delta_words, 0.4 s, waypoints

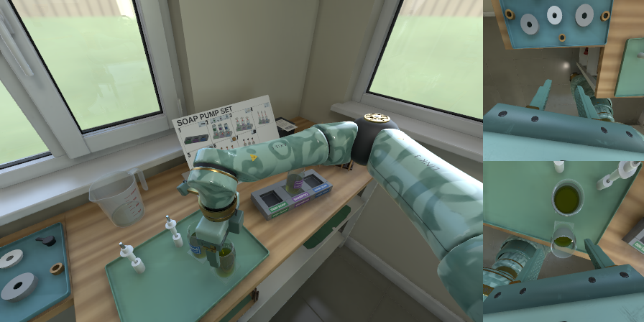R -42 421 247, 0 100 0, 30 0 95, 78. L -495 325 34, -1 100 0, 91 1 40, 46. Base. Head -24 37. Camera 551, 0 60 80, 100 0 0

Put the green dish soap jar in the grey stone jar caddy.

R down 46 tipaway 0 B500500500 E500500
